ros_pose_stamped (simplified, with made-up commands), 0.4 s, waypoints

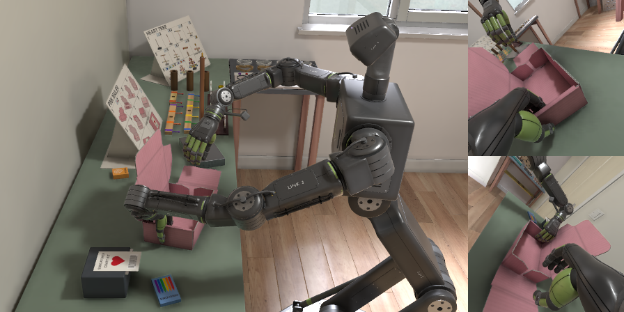R 521 -132 922, 19 18 -97, 22 95 22, 48, tips 15 15 124, 21 77 125, 4 78 125, -12 79 122, -28 81 109. L 578 152 812, -3 0 -100, 14 99 0, 8, tips 15 -36 125, 21 -60 125, 4 -58 126, -13 -58 122, -28 -60 109. Base. Camera 263 1307 1755, 9 -87 -49, -99 -12 4
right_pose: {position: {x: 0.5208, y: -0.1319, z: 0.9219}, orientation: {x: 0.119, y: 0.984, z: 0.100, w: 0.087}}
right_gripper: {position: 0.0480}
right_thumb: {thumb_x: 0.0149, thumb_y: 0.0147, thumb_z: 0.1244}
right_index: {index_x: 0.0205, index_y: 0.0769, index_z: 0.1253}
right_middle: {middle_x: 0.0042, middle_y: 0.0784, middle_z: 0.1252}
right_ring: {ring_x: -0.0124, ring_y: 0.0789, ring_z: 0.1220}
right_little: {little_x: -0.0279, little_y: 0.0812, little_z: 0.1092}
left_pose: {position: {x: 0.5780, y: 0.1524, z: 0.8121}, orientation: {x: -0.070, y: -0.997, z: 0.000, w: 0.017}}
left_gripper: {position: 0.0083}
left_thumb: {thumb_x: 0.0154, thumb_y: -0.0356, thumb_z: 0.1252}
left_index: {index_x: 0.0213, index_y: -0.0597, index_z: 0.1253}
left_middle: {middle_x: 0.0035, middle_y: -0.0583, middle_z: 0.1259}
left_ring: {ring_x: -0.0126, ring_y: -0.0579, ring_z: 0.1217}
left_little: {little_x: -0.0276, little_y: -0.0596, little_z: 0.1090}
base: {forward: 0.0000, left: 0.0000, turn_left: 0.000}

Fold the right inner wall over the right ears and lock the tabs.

right_pose: {position: {x: 0.5269, y: -0.2155, z: 0.9190}, orientation: {x: 0.112, y: 0.984, z: 0.115, w: 0.082}}
right_gripper: {position: 0.0371}
right_thumb: {thumb_x: 0.0153, thumb_y: 0.0203, thumb_z: 0.1239}
right_index: {index_x: 0.0206, index_y: 0.0746, index_z: 0.1253}
right_middle: {middle_x: 0.0042, middle_y: 0.0755, middle_z: 0.1251}
right_ring: {ring_x: -0.0124, ring_y: 0.0766, ring_z: 0.1220}
right_little: {little_x: -0.0277, little_y: 0.0792, little_z: 0.1093}
left_pose: {position: {x: 0.5779, y: 0.1529, z: 0.8122}, orientation: {x: -0.074, y: -0.997, z: 0.001, w: 0.017}}
left_gripper: {position: 0.0000}
left_thumb: {thumb_x: 0.0159, thumb_y: -0.0506, thumb_z: 0.1203}
left_index: {index_x: 0.0209, index_y: -0.0535, index_z: 0.1237}
left_middle: {middle_x: 0.0045, middle_y: -0.0527, middle_z: 0.1240}
left_ring: {ring_x: -0.0127, ring_y: -0.0538, ring_z: 0.1219}
left_little: {little_x: -0.0276, little_y: -0.0536, little_z: 0.1090}
base: {forward: 0.0004, left: -0.0003, turn_left: 0.000}
